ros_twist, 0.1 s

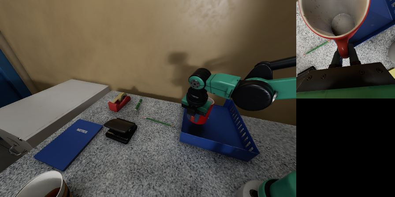R 271 30 877, 13 -31 -94, -92 -40 0, 14. Camera 81 302 1147, 76 -36 -55, -42 -91 0

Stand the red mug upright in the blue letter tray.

twist: {linear: {x: 0.036, y: -0.183, z: -0.156}, angular: {x: 0.01, y: 0.03, z: 0.16}}
gripper: {position: 0.000}
